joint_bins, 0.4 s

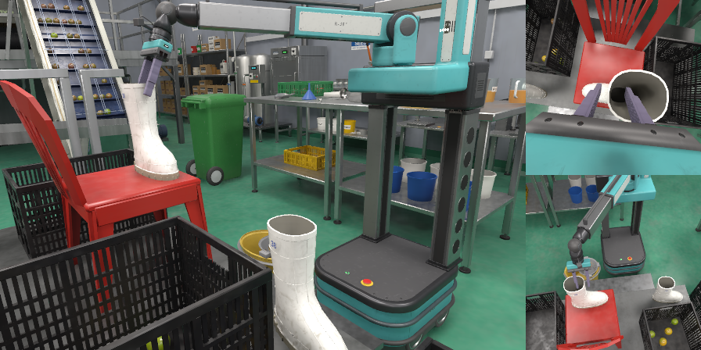R joints 30 94 283 13 -74 -33, 856 -395 1053, 42 2 -91, 2 -100 -1, 56. Torso joints 715. Camera 1313 784 1107, -60 -75 -28, -77 63 -3

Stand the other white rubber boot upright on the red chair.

130 143 122 128 112 129 111 128
